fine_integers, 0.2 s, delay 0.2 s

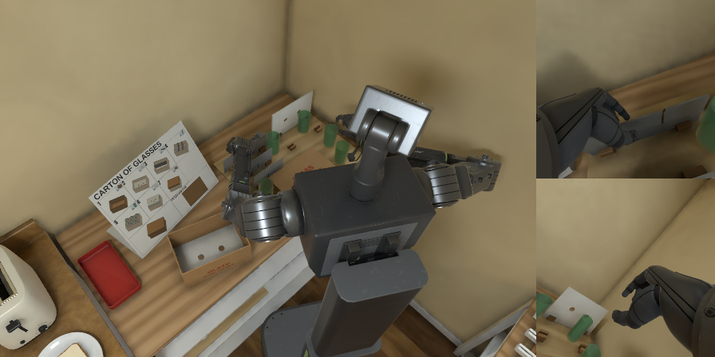R 515 -150 1167, 69 19 -70, 68 18 71, 15, tips 13 20 104, 13 59 105, 5 36 62, -8 34 56, -18 33 50. L 668 178 941, 22 -34 -92, -81 -59 2, 12, tips 13 -22 104, 13 -56 105, 5 -37 63, -8 -34 56, -18 -33 50. Base. Camera -378 305 2173, 58 -13 -81, -21 -98 0
51507,-14955,116679,15430,20102,8421,1538,1292,1962,10403,1271,5908,10538,528,3611,6203,-835,3366,5560,-1836,3321,5007,66827,17819,94054,25811,-12988,5290,1165,1281,-2217,10433,1267,-5589,10522,530,-3696,6279,-840,-3384,5553,-1795,-3278,5013,0,0,0

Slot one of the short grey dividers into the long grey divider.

51521,-14957,116672,15423,20103,8408,1508,1304,1886,10403,1264,5884,10533,524,3624,6226,-836,3369,5569,-1822,3321,5013,66826,17815,94061,25809,-12988,5292,98,1290,-2981,10436,1382,-4787,10532,526,-3719,6263,-842,-3385,5573,-1755,-3280,5055,17,-20,-4
